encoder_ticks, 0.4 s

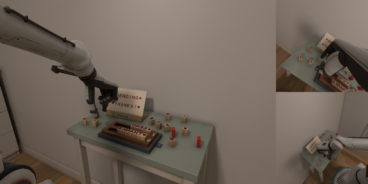R joints -34 -18 131 -16 34 4, 437 262 904, 0 2 -100, 89 45 1, 23, tips 21 36 176, 22 97 178, 9 62 105, -14 57 93, -30 56 84. Torso joints 352. Base. Camera 115 -397 1238, 60 73 -33, 77 -64 -3
1665,1844,3543,1868,2434,2089,23,21,36,176,22,97,178,9,62,105,-14,57,93,-30,56,84,352,0,0,2048

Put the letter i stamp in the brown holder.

1599,1872,3557,1782,2402,2216,23,22,36,176,21,96,178,9,62,105,-14,57,94,-30,56,84,352,0,0,2048
